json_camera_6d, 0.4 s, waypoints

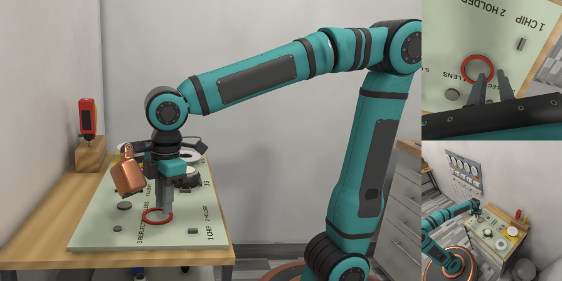R -106 147 716, -6 95 30, 59 28 -76, 22. Camera 418, 6 -95 -30
{"arm": {"position": [-0.106, 0.147, 0.716], "rotation": [0.805, -0.131, 0.579, 0.591, 0.276, -0.758], "gripper": 0.022}}

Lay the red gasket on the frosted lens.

{"arm": {"position": [-0.109, 0.178, 0.725], "rotation": [0.805, -0.131, 0.579, 0.591, 0.275, -0.759], "gripper": 0.022}}
